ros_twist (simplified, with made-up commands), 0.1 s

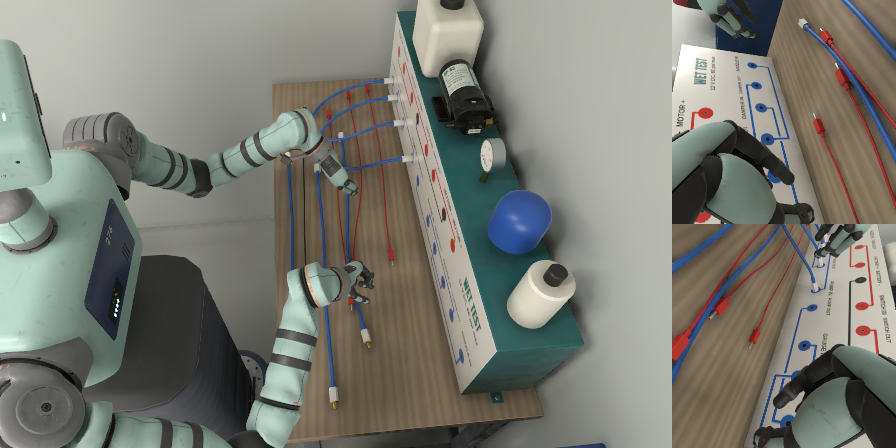R 511 48 131, 51 -21 -83, 39 92 1, 12, tips 13 22 105, 13 56 106, 6 37 62. L 503 332 134, 51 23 -83, -42 91 -1, 11, tips 13 -22 104, 13 -56 106, 6 -37 62. Base. Camera 408 -380 1011, 5 57 -82, 100 -8 0

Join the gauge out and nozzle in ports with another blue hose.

right_twist: {linear: {x: -0.005, y: -0.014, z: -0.005}, angular: {x: 0.00, y: -0.01, z: -0.66}}
right_gripper: {position: 0.012}
right_thumb: {thumb_x: 0.000, thumb_y: 0.000, thumb_z: 0.000}
right_index: {index_x: 0.000, index_y: 0.000, index_z: 0.000}
right_middle: {middle_x: 0.000, middle_y: 0.000, middle_z: 0.000}
left_twist: {linear: {x: -0.006, y: 0.028, z: -0.005}, angular: {x: -0.03, y: -0.03, z: 0.70}}
left_gripper: {position: 0.011}
left_thumb: {thumb_x: 0.000, thumb_y: 0.000, thumb_z: 0.000}
left_index: {index_x: 0.000, index_y: 0.000, index_z: 0.000}
left_middle: {middle_x: 0.000, middle_y: 0.000, middle_z: 0.000}
cmd_vel: {linear: {x: 0.000, y: 0.000}, angular: {z: 0.00}}
